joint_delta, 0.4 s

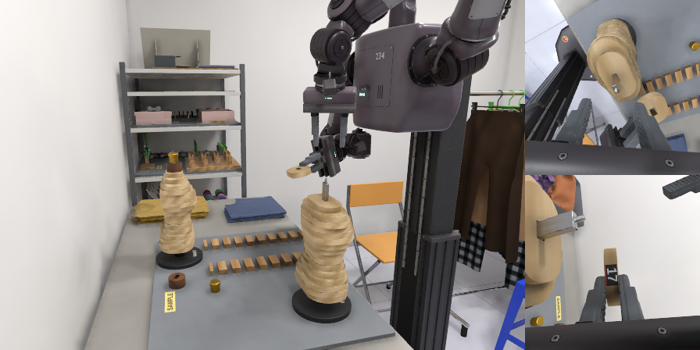R joints -5 32 -77 132 52 -18 -85, 353 43 381, 86 48 -19, 25 -6 96, 14. L joints -25 137 35 131 -48 40 -132, 349 163 468, -13 -20 -97, 84 -55 0, 49. Torso joints 931. Base. Camera 736 898 580, -28 -93 -23, -96 29 0

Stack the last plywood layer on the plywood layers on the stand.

R466374418386568677345486 L498501501499501500500500 B500500500
